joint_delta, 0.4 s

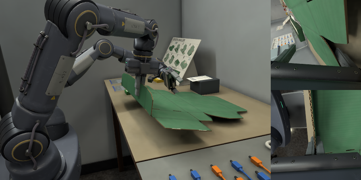R joints -15 31 21 82 -21 89 -50, 424 -55 939, -18 0 -98, 98 2 -18, 3. L joints 7 59 -7 51 56 75 141, 679 120 866, 19 -90 -39, 26 43 -86, 110. Torso joints 369. Base. Camera 233 -767 1173, 23 93 -29, 96 -26 -8

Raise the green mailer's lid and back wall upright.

R506482495582479407517497 L481480515558519443468500
